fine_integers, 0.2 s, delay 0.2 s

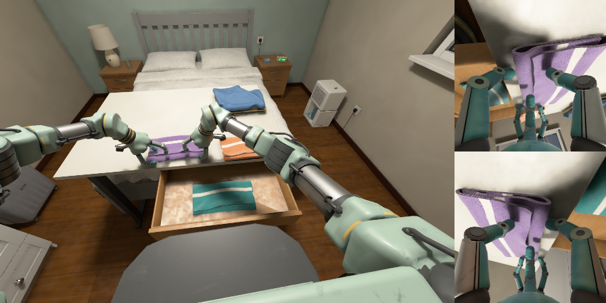R 639 60 865, 19 37 -91, -89 46 0, 59, tips 0 -38 147, 32 19 147, -33 19 147. L 636 227 865, 19 -38 -91, 88 47 -1, 59, tips 0 38 146, 32 -19 146, -33 -19 147. Base. Head -8 48. Camera 106 -9 1434, 66 -9 -75, -14 -99 0
63919,5985,86487,-14290,23536,3183,5896,0,-3767,14654,3239,1853,14699,-3252,1858,14658,63625,22748,86463,14160,23584,-3250,5910,0,3772,14649,3227,-1890,14648,-3257,-1865,14684,0,0,0,-1406,8363

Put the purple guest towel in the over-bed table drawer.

63949,5926,85415,-14285,23530,3168,5886,0,-3776,14652,3248,1856,14693,-3266,1856,14651,63542,22790,85423,14164,23580,-3242,5905,0,3781,14647,3202,-1892,14639,-3295,-1889,14676,8,9,1,-1419,8360
